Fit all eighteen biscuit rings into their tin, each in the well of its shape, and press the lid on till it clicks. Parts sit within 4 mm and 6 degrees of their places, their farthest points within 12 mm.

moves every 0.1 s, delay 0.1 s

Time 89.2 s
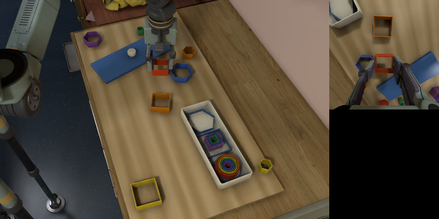C553 R501680424500600500400500500046e426637472

R528501455500492500500e544497481
R528500455500492499500e546504480
R528500455500491499500e545504477
R528501456500491499500
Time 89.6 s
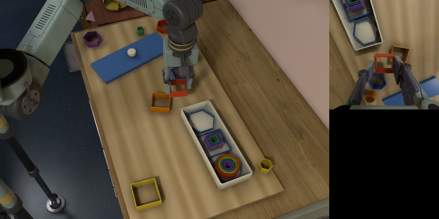C553 R513681404499600500401499488046e447638463

R528500455500492499500
R528500455499492499500
R529500454499492499500e539509466
R528501456500492499500e537512465
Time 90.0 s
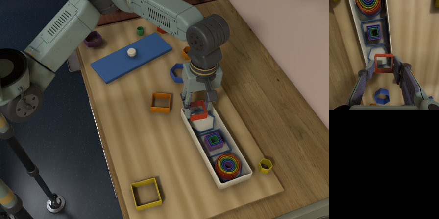C553 R524681387499600500403499476046e459636451

R523503464500492499500
R517504473500492499500
R510504484500494499500
R505505493
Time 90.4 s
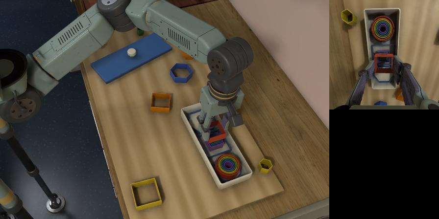C553 R533682372500600500406500465046e472639438

R502504498499499500497
R500503500499500500497
R500503500500500500497
R500502500
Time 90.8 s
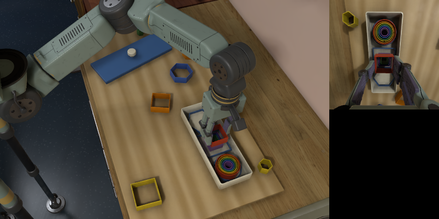C553 R534684371500600500407500464046e473640436

R500501500
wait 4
R500501501
R499503502500501500500
R499507501
